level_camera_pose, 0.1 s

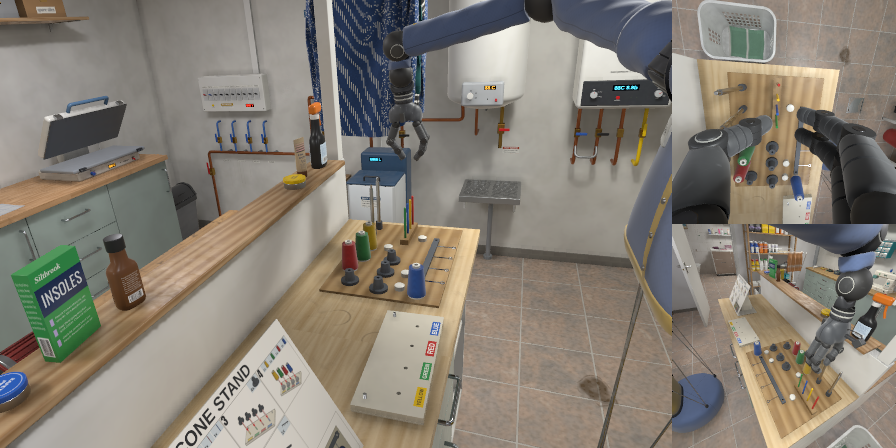R 223 426 1569, 10 99 3, 93 -8 -36, 30, tips 0 -27 176, 15 26 178, -15 26 178. Base. Camera 1600, -3 39 92, 100 7 0
R556606642510599503593492464030t500500500i500500500m500500500 B500500500

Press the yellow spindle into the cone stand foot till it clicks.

R556609642510599503593492464031i500501500m500501500
